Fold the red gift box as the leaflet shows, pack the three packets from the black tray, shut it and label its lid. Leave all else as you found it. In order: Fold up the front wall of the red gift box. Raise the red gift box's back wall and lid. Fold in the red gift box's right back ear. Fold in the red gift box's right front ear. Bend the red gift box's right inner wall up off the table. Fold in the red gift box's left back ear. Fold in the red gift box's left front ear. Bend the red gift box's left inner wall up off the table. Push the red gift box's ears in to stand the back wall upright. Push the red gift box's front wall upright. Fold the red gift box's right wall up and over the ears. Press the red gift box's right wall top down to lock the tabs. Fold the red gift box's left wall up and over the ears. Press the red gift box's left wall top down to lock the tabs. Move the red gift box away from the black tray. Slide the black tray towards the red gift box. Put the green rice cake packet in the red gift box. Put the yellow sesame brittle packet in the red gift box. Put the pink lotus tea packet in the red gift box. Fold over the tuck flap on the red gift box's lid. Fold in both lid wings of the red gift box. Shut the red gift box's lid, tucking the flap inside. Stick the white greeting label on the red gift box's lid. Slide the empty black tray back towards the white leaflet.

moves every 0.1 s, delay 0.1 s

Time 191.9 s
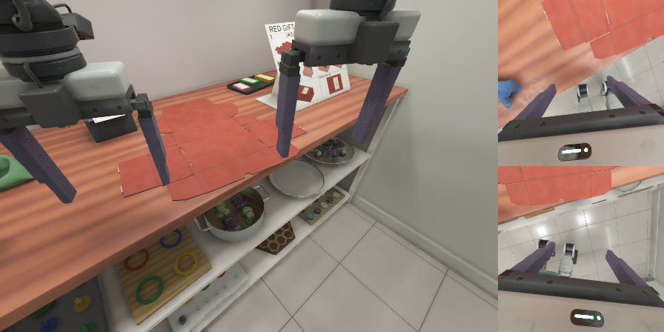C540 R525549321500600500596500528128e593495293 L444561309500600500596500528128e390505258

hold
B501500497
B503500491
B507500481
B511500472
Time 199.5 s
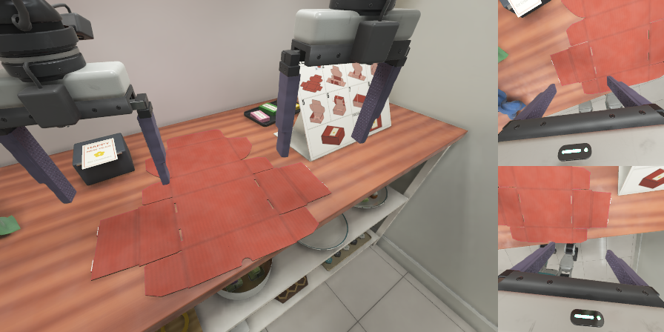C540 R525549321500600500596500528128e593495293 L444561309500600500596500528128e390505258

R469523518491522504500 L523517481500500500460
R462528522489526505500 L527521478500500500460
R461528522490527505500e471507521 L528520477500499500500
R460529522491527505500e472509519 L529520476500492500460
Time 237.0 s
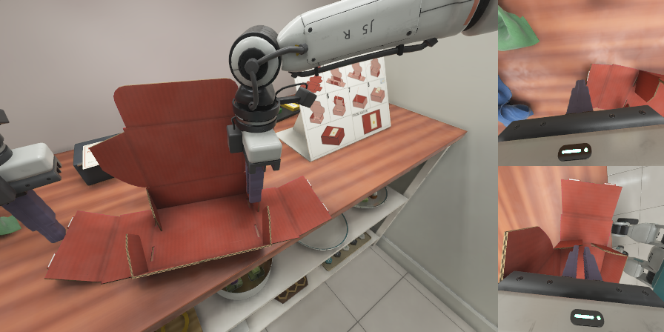C540 R498584325500600503521503402014e568496306 L407588305499600500582501557000e372513239

L522486506
L521490506
L504499502e502496500
L484507497500502499500
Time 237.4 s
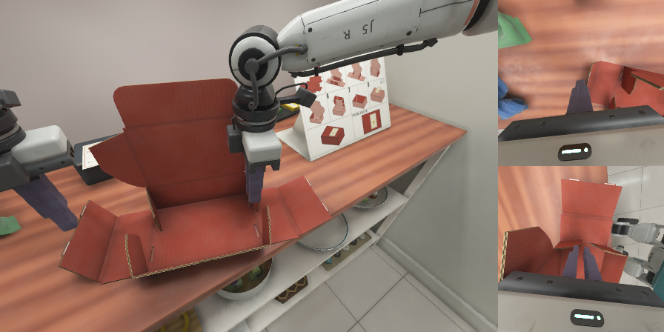C540 R498584325500600503521503402014e568496306 L414582306499600500582501557000e375510242

L473515494500506499500
L472521493500512499500
L481524492500521500500
L493524491500526501500
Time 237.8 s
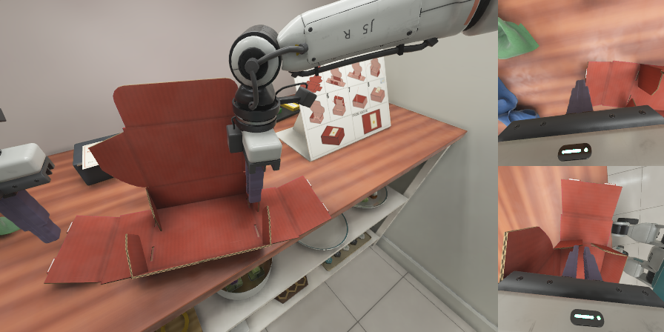C540 R498584325500600503521503402014e568496306 L403589303500600500590499544000e371514237

L499515495500518501500
hold
L500500501500501500500
hold
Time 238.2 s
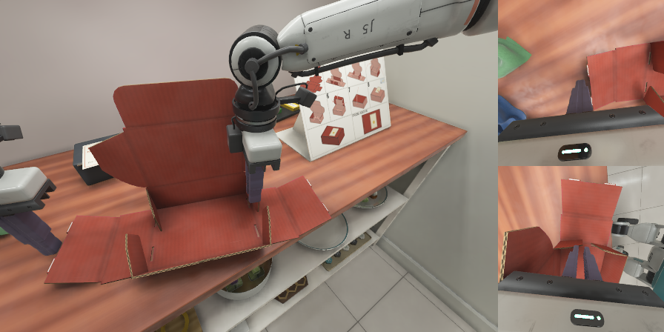C540 R498584325500600503521503402014e568496306 L402594301500600501597500524000e369518234

R501511498
R501505501
R501498505
R500492512
R498488517
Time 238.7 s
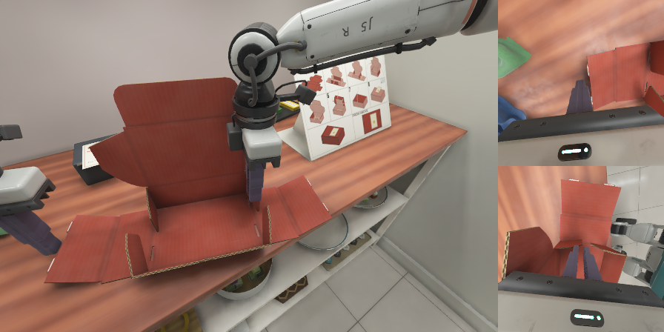C540 R498583326500600501521501402014e568497306 L402594301500600501597500524000e369518234

R498487518
R499487516500500500540
R502490505500500500540
R504494494500500500540
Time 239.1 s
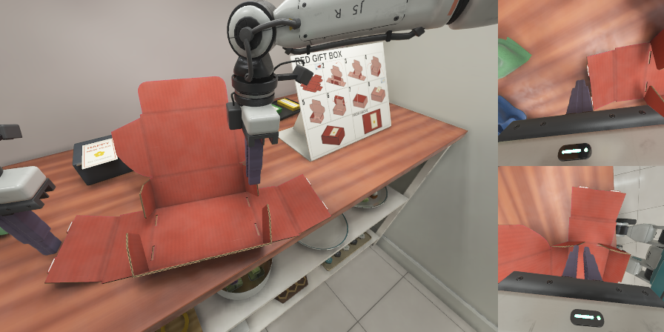C540 R498577333500600500521500402014e567497306 L402594301500600500597500524000e369518234

R504497489500500500540
R504499488500500500540
R504501488500500500540
R503501490500500500540
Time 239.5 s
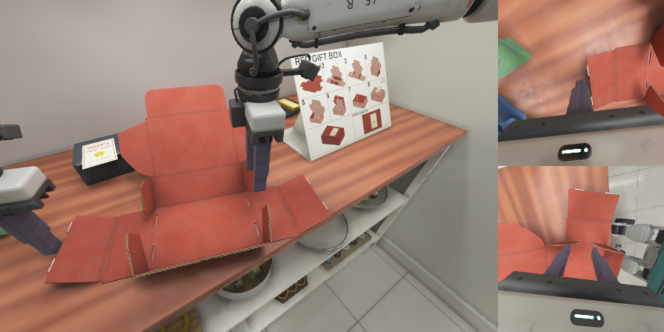C540 R499576329500600500521500402055e569496305 L402594301500600500597500524000e369518234

R501501494500500500540
R500500498500500500533
hold
hold
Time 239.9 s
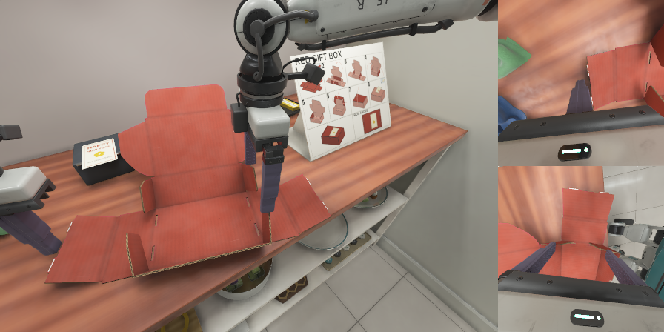C540 R500576326500600500521500402128e571496304 L402594301500600500597500524000e369518234

R500501500
Re498497499
hold
hold
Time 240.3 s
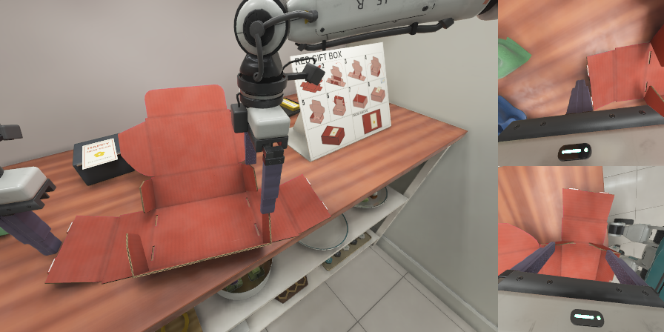C540 R500576326500600500521500402128e570495304 L402594301500600500597500524000e369518234

hold
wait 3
R501499499
hold
hold
